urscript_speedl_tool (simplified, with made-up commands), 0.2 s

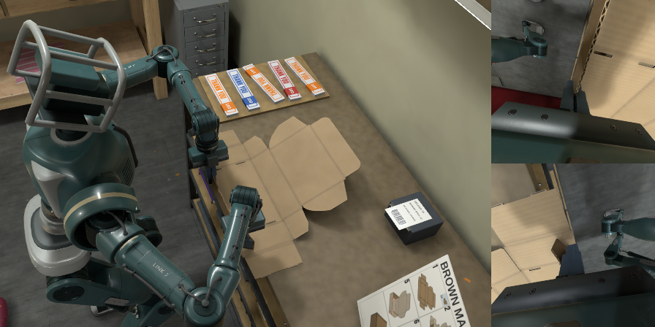R 43 1173 695, 0 100 1, -94 1 -35, 0. L -51 1178 919, 10 97 -22, 93 -1 37, 2. Base. Camera 2039, 4 77 64, 100 -5 0

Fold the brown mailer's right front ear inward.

right: speedl(in_tool([-0.095, -0.121, 0.003, 0.00, 0.00, 0.00]), a=5)
right: rq_move(252)
left: speedl(in_tool([0.000, 0.000, 0.000, 0.00, 0.00, 0.00]), a=5)
left: rq_move(255)
set_base([0.000, 0.000, 0.00])
